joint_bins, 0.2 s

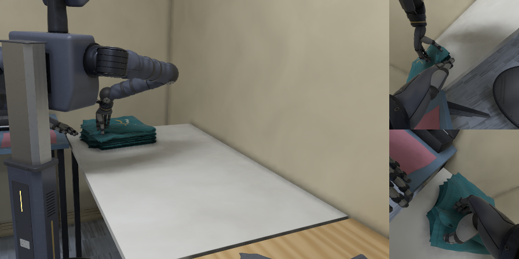R joints 80 13 -115 111 32 -53 76, 398 86 95, -1 -1 -100, 68 74 -1, 70, tips 15 5 125, 21 90 126, 4 89 125, -12 90 122, -28 91 108. L joints -58 35 9 141 -130 44 144, 212 211 65, 7 -8 -99, -69 71 -10, 29, tips 56 -104 75, 26 -142 99, 4 -153 102, -18 -145 97, -39 -121 88. Torso joints 773. Base. Camera -1016 -1005 603, 89 37 -27, 40 -92 5

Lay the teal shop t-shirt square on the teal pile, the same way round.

129 126 124 125 126 131 131 185 128 128 128 128 128 128 128 128 128 128 128 128 128 128 128 128 128 128 128 128 128 128 76 128 128 128 128 128 128 128 128 128 128 128 128 128 128 128 128 128 128 128
